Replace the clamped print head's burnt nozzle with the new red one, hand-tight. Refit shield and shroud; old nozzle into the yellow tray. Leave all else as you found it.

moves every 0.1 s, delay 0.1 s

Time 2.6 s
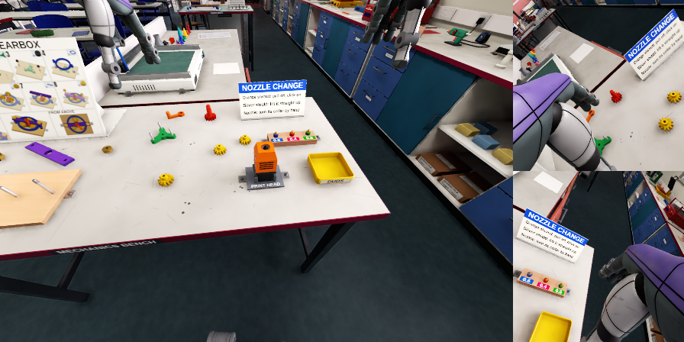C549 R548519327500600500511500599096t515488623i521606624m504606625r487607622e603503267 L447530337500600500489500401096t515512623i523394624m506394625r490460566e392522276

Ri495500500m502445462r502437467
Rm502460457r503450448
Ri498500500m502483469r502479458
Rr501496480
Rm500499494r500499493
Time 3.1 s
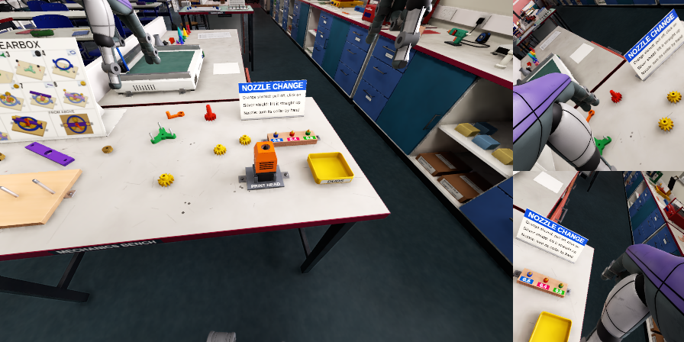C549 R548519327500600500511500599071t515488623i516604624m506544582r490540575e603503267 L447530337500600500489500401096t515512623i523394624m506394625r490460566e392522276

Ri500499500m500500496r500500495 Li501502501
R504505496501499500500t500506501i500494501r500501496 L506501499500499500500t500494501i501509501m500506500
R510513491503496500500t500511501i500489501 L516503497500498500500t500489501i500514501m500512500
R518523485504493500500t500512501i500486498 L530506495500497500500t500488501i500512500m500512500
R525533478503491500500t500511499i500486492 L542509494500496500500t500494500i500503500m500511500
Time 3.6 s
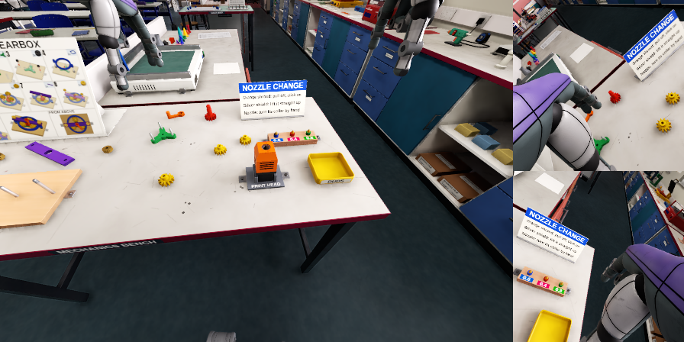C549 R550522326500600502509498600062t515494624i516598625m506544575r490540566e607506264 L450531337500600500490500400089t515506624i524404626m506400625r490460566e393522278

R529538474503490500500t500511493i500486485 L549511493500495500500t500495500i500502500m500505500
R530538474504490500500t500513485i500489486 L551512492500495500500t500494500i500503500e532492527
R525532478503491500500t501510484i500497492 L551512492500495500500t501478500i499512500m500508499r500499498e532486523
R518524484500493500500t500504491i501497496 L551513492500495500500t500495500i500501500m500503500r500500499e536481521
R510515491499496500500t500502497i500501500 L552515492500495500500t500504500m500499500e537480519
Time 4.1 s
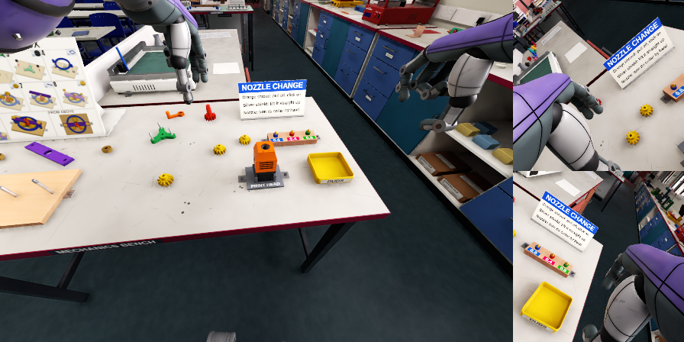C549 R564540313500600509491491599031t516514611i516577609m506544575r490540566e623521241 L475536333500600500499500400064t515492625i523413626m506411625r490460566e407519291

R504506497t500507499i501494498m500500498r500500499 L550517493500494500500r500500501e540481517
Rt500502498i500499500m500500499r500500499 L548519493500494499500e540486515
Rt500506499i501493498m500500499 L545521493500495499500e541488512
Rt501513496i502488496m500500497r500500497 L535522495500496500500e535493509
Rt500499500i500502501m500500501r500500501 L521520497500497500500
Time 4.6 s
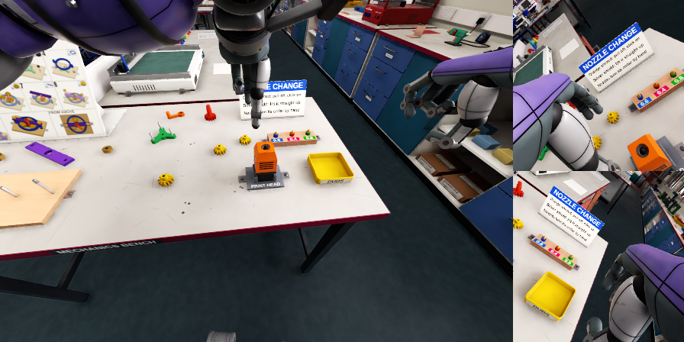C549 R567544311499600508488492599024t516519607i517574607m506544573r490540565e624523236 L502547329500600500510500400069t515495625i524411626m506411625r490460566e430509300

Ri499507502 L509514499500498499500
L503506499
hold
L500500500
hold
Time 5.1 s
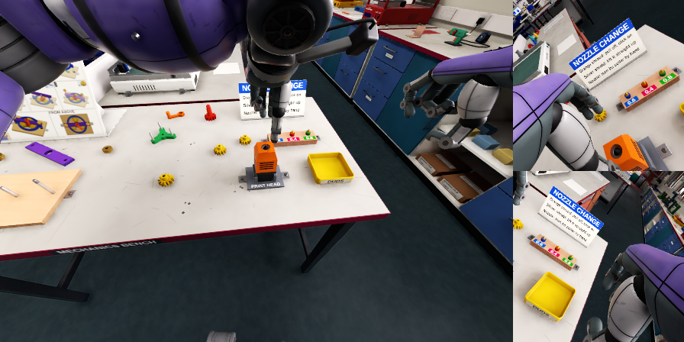C549 R567544311499600508488491599026t516518607i516576608m506544574r490540566e624523236 L508553328500600500513500401069t515495625i524411626m506411625r490460566e436510302

L498501499
L496503497500501500500
L496513497
L498527499
L500536500
L500539500m500501500e500518503
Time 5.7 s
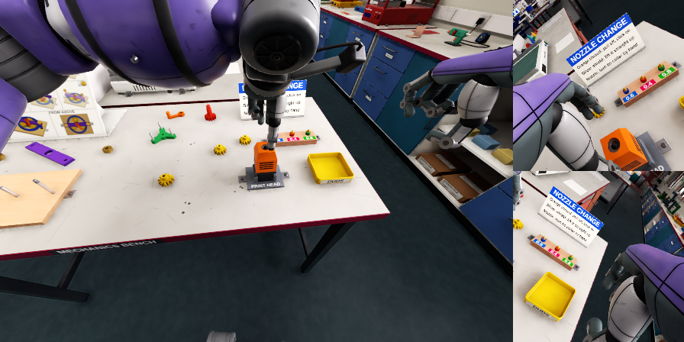C549 R567544311499600509488491599026t516518607i516576608m506544574r490540566e624523236 L507559327500600500512500401069t515495625i524411626m506411625r490460566e434514303

L500534500t500496500i500504500m500505500e500514502
L500531499
L500520499t500496500i500504500m500505500
L500509500t500496500i500504500m500505500
Li500504500m500505500
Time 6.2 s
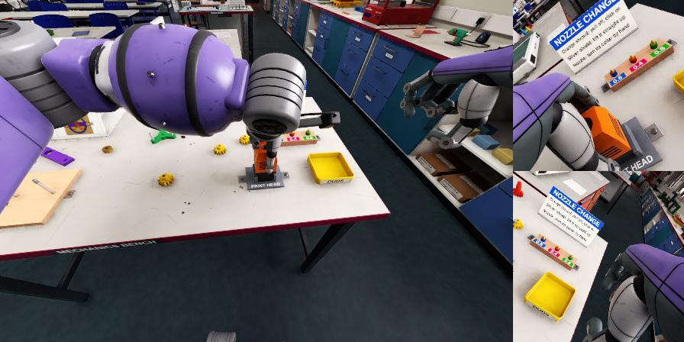C549 R567544311499600508488491599026t516518607i516576608m506544574r490540566e624523236 L507576327500600500512500401062t515492625i524415626m506415625r490460566e434522304

Lt500496500i500504500m500505500
Lt500496500i500505500m501505500
Lt500496500i500505500m501500500
Lt500496500i500501500m500499500
Lt500496500
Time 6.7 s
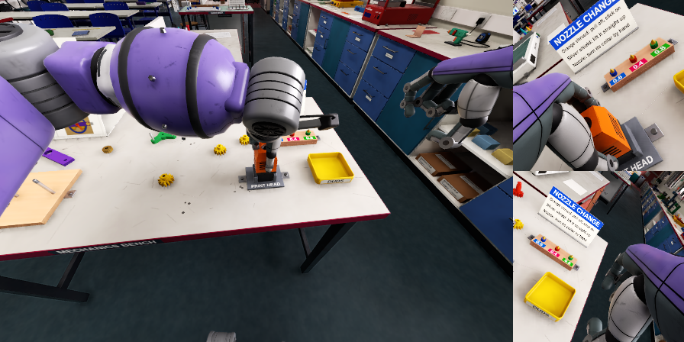C549 R567544311499600508488491599026t516518607i516576608m506544574r490540566e624523236 L507576327500600500512500401051t515486625i524421626m507420625r490460565e434523304

Lt500496500
Lt500496500
Lt500498500i500502500m500501500
L500499500t501481496i499511499m500510498r500500499
L500496500t503464488i498520496m500518495r500500497
L500493500t504456482i498524494m499522493
L501490500i498524494r500500497
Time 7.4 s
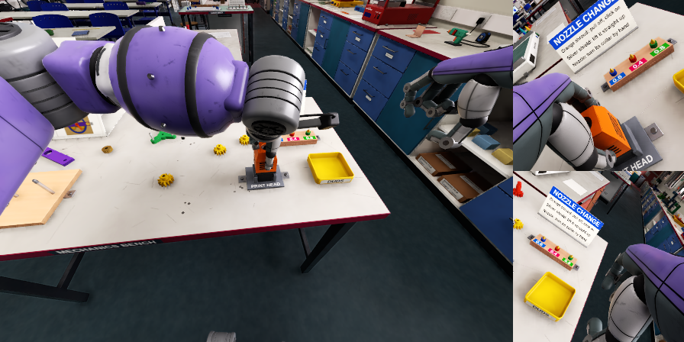C549 R567544311499600508488492599026t516518607i516576608m506544574r490540566e624523236 L507576327500600500512500401044t516480624i524421626m506421625r490459564e434522304

L500487500t504456481i498526493m499524492r500500497
L500486500
L500478500r500499497
Re500501500 L500469500t504459484i498523494m500521493e500481497
R494501501 L491465499t505457483i498524494m500522493r500499497
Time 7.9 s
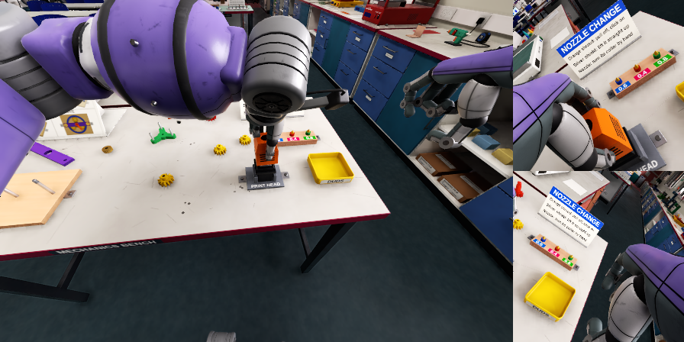C549 R567544311499600508488491599026t516518607i516576608m506544574r490540566e624523236 L507566327500600500512500401043t515480624i524422625m506422625r490459559e434519303

R485503504 L477465497t505455481i498525494m500523492
R471506508 L463472496r500499498
R460509511e487493536 L456480495i497525494
R454510513 L452486494
R450511513 L450489493e453499473
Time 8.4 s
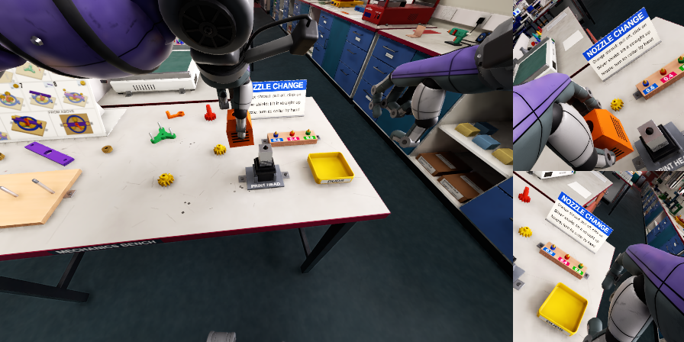C549 R553547315499600508488492599026t516518607i516576608m506544574r490540566e621521247 L491551325500600500512500401043t515480624i524422625m506422625r490457556e421511297

R450512513 L450491493
R450512514 L450492493t505459484i498523495m499521494r500499499
R451514514 L450494493t504465488i498519496m499518495
R451515513 L450495493t505461485i498522495m499520494
R452516512 L450495493t504463487i498521496m500519495
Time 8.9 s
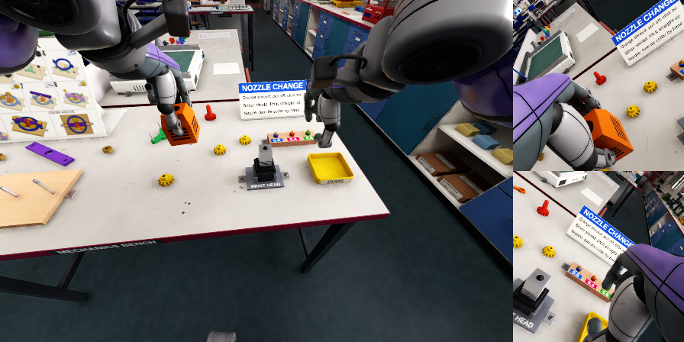C549 R526554322499600508488492599026t516518607i516576608m506544574r490540566e604520272 L463547321501600500512500401043t515480624i524422625m506422625r490457555e396515280

R456517511 L451495493t504461485i498522495m500520494
R464519509e470504521 L451496493499499501500t504463487i498521496m500519495
R477517506501500501500 L454497494t503465488i498520496m500518495
R489512503 L462497495t504461486i498522495m500520494
L471498496t504457483i498525494m499522493
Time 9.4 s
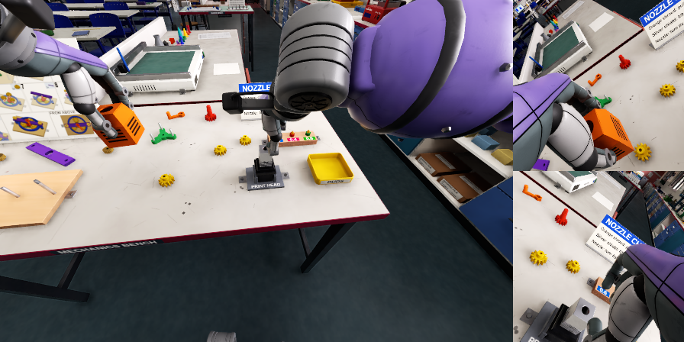C549 R507564327499600509488491599026t516518607i516576608m506544574r490540566e586522286 L437545317500600499513500401043t516480624i524422625m506422625r490456555e381522257

L484498498t505455481i497526494m499523492
L494499499t504462486i497521495m499519494
Lt503467489i498519496m500517495
hold
hold
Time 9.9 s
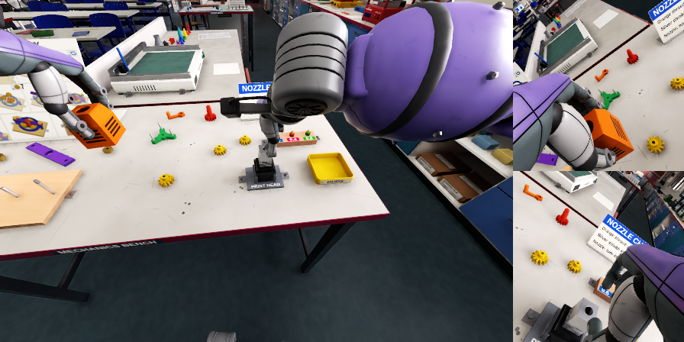C549 R507564327499600509488491599026t516518607i516576608m506544574r490540566e585523286 L431545316500600499513500401044t516480624i524422625m506422625r490456555e378524250

R500506502 Lt502473492i498515497m499514496
R501516503i500499500 Lt502477494i498513498m499512497
R501523503500501500500t501505499i501495500 Lt502480496i499512499m500510498
R501525501
R500518500i500495500 L500500500
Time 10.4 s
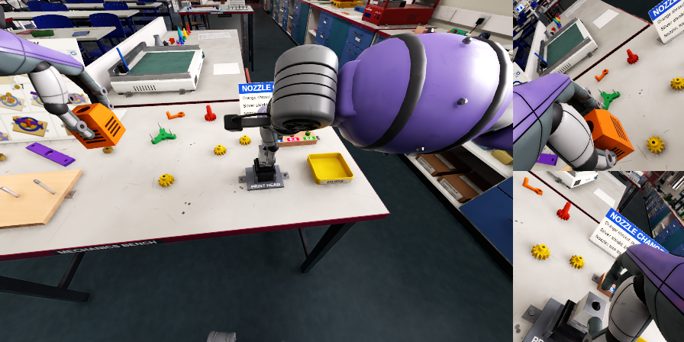C549 R507571328499600509489491599022t517520606i517573608m506544574r490540566e586526286 L431545316500600499513500401044t516482624i524422626m506422625r490456555e378524250

R500509500t500502500i500495500 Lt501478495
Ri500495500
Rt500502500i501495500
Rt500503500i500495500 Lt502479496i498510498m499509498
Rt501504500i501495500
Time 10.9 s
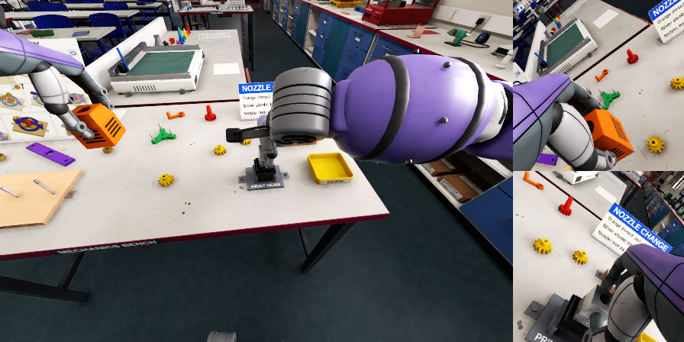C549 R507575328499600509489491599015t517524606i518566608m506544574r490540566e586529286 L431545316500600499513500401044t515482624i524422626m507422625r490456555e378524250

Rt500501500i500498499r500500499
Rt500505498i501495497m500500497r500500497 Lt502481496
Rt500509497i501492495 Lm500508498
R500495500m500500497r500500497
R500488500t501510496i502490496m500500497r500500497 Lt501481496
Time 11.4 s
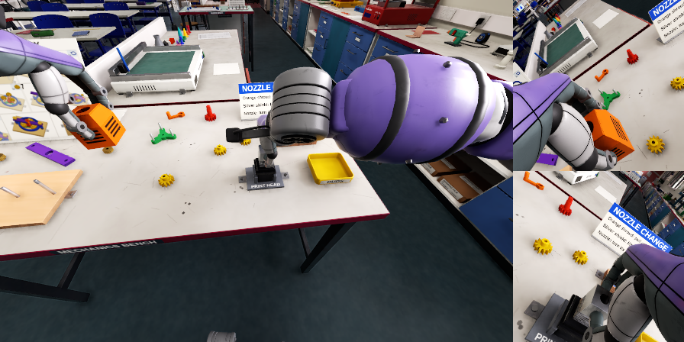C549 R507575328499600509489491599013t517526607i517565607m506544572r490540563e586529286 L431545316500600499513500401045t516482625i523422625m506422625r490456555e378524250

R500482500m500500497
R500479500m500500497r500500497
R492479497
R480481492t500509496m500500497r500501497
R469488486
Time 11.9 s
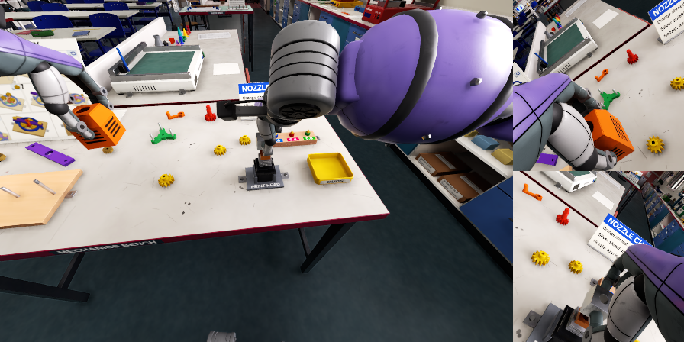C549 R505565327499600509489491599013t517526607i518565608m506544567r490540559e584524287 L431545316500600499513500401045t516482625i523422625m506422625r490456555e378524250

R460496482m500500497r500501498
R457507480500499500500
R457515481m500501498r500501499
R461522482
R464530483
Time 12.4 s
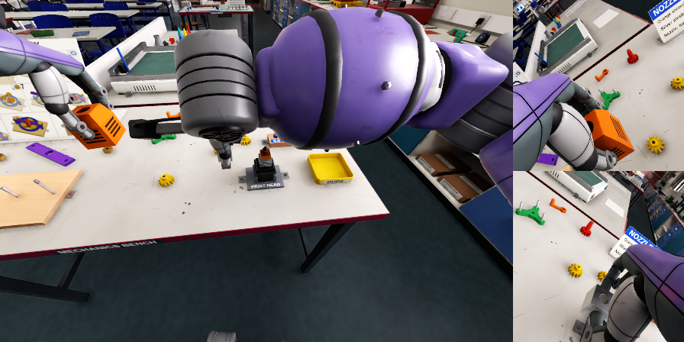C549 R483567317499600509488491599013t517526607i518565608m506544564r490542557e565522293 L431545316499600499513500401045t516482625i523422625m506422625r490456555e378524250

R473536488
R481540491500499500500
R489536495
R495526498
R498515499
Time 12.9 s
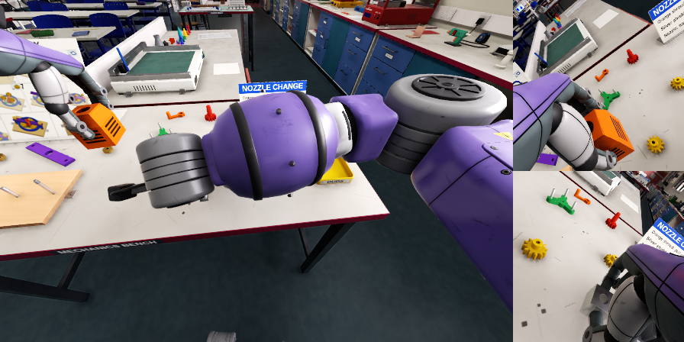C549 R472586312499600509487491599013t517526607i518565608m506545563r490542557e551532295 L431545316500600499513500401045t516482625i523422625m506422625r490456555e378524250

R500506500 Lt500481496i500510499
hold
hold
R500501500
R500506500
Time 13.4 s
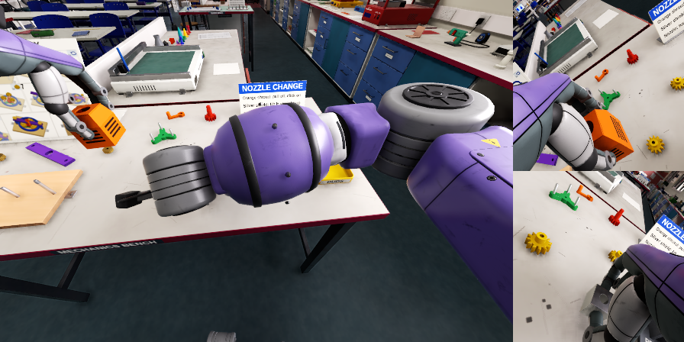C549 R472589312499600509487491599013t517526607i518565608m506545563r490542557e550534295 L431545316500600499513500401045t515482624i524422626m506422625r490456555e378524250

R500512500
R500514500
R500513499t500507497i501492497r500501499
R500509499t500502499i500497499r500501500
R500504500t500499500i500501500r500499500
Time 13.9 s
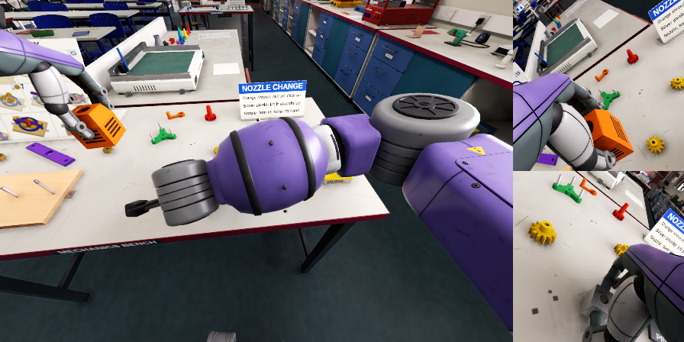C549 R472595312499600509487491599013t517526607i518565608m506545563r490543556e550537295 L431545316500600499513500401045t515482624i524422626m506422625r490456555e378524250

Rt500498500r500499501
Rt500497500i500502500
Rt500497500i500502500
Rt499494500i499506500m500500502r500500501
Rt499494500i499508500m500499505r500499505
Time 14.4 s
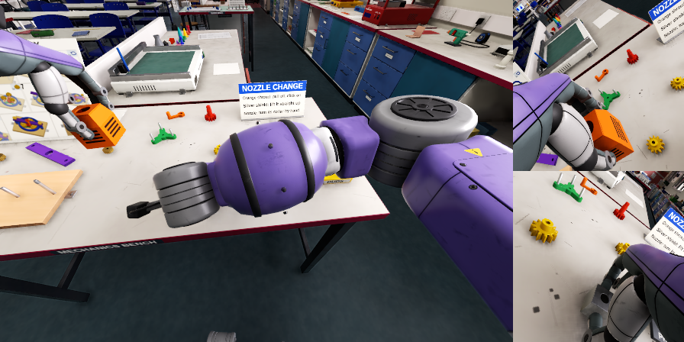C549 R472595312499600509487491599018t517523607i518569608m506545563r490542557e550538295 L431545316500600499513500401045t515482624i524422626m506422625r490456555e378524250

Rm500500506r500498506
R500499500m500500506r500499506
R500490500m500500505r500499504
R500478500m500499504r500500503
R500473501500503500500 Lt502481496
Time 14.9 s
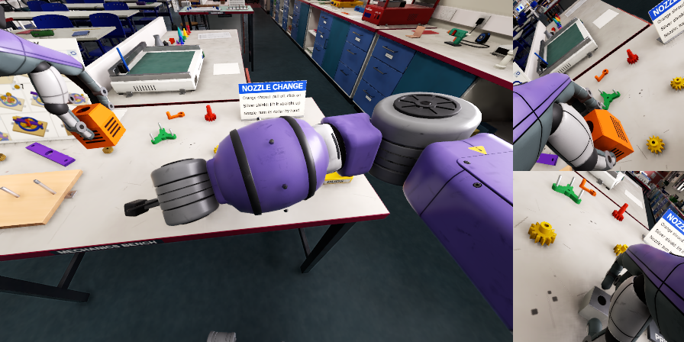C549 R472592312499600509487491599027t516518607i517576608m506544572r490540565e550537295 L431545316500600499513500401045t515482624i524422626m506422625r490456555e378524250

R502473501500506500500m500500502
R505472502500510500500m500500501
R509469504499514500500t500502500i500498500e495480500
R515470506499516500500t500506500i500495500e499469499
R520471509500517500500i500495500e502461497
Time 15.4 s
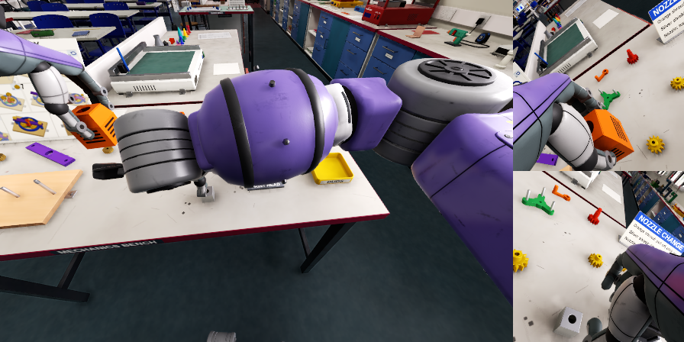C549 R475576313500600508505492600025t516518607i517575608m506543574r490540566e549528296 L431545316500600499513499401045t515482624i524422626m506422625r490456555e378524250

R524476511500516499500i500495500e506462494
R527479512500516499500i501496500e510464493
R530483513500516500500e514472493
R532487514500517500500t501502500e514474492
R532492514500516500500t500500499i500498499e514482493
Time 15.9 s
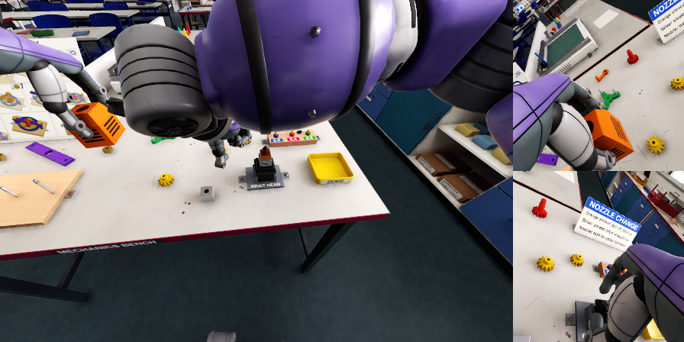C549 R489565320502600508535492593017t516524607i517568608m506543574r490540566e553509293 L431544316500600500513500401045t515482624i524422626m506422625r490456555e378524250

R532495514500516499500t500503498i500495498m500500498r500500499
R530499513500516499500t500502500i499500500m500500501r500500501
R526502511500516500500t500503500i500498500m500500499r500500499e507497498
R519506508500513500500t501500501i500502501m500500501r500500501e502495498
R511507505500510499500e497496499
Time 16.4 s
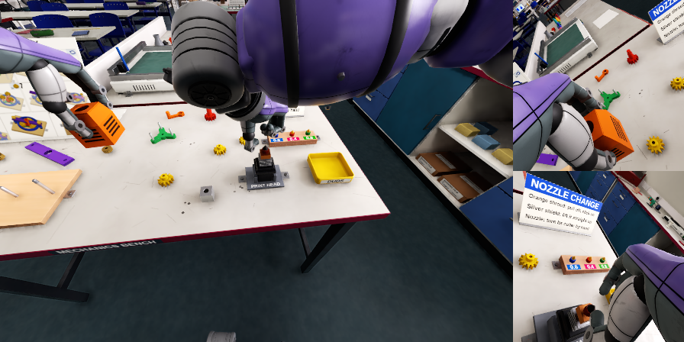C549 R505563326505600507561492578012t517527606i517566607m506543574r490540566e560504290 L431544316500600500513500401045t515482624i524422626m506422625r490456555e378524250

R505505503500506499500
hold
hold
R500507499 Lt503481496i498510498
R500514499t500503500i500497500
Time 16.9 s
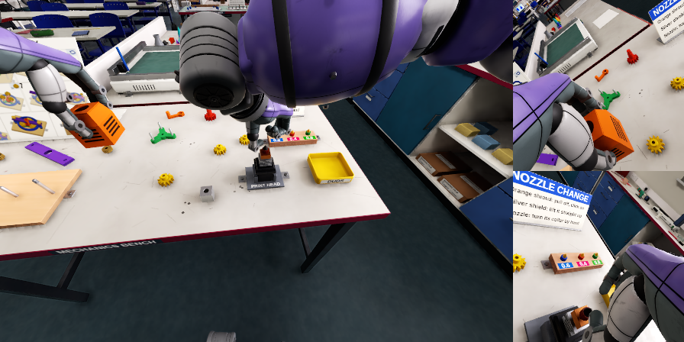C549 R507565327506600507567491574013t518526607i518567608m506543574r490540566e559503290 L431544316500600499513500401045t515482624i524422626m506422625r490456555e378524250

R500518500t500505500i500495500
R500516501i500495500
R500510500t500503500i501495500
Rt500502500i501495500
Rt500497500i501495500
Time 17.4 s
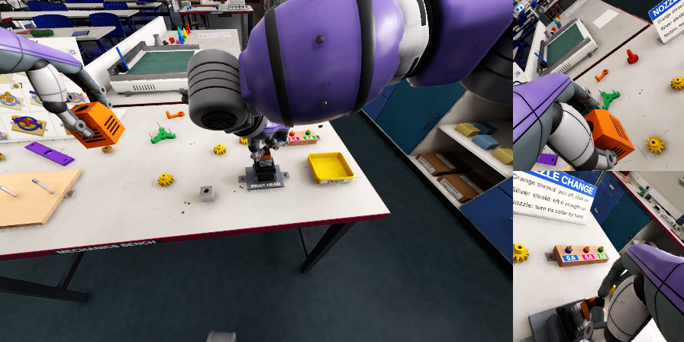C549 R507572327506600506567491574005t518531607i518561608m506543574r490540566e559507291 L431544316500600499513500401045t517482625i523422625m506422625r490456555e378524250

Ri501495500 Lt500481496m501508498
Rt500502499i500497498r500500499
Rt501507497i501494496m500500497r500500497
Rt501510496i501492495
Rm500500497r500500497
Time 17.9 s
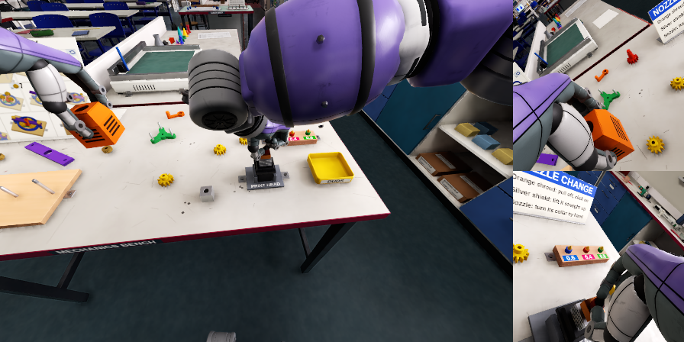C549 R507572327506600506567491574003t518532606i519558608m506543572r490540564e559507291 L431544316500600499513500401045t516482624i523422625m507422625r490456555e378524250

Rt501509496i502490495m500500497r500500497
Rm500500497r500500497
Rm500500497r500500497
Rm500500497r500501497
Rt500511494i501487493m500500497
